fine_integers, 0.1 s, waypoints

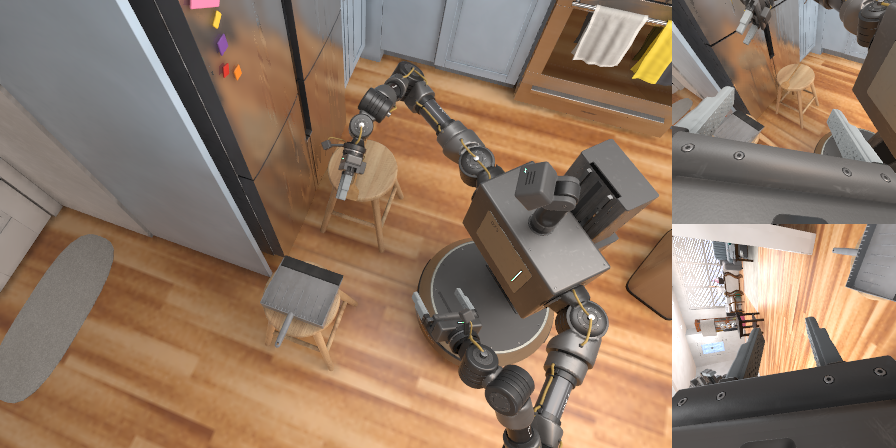R 481 -346 926, 62 66 -42, -4 -51 -86, 49. L 396 60 1018, -10 -91 -40, -92 24 -32, 110. Camera 710 279 2205, -13 -39 -91, -91 41 -5
48093,-34611,92575,-20302,4388,-6825,4943,39562,5979,101812,11509,-18518,11287,11000

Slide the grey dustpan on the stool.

50502,-33284,89877,-20026,6040,-5838,4943,39580,6021,101830,11499,-18509,11287,11000
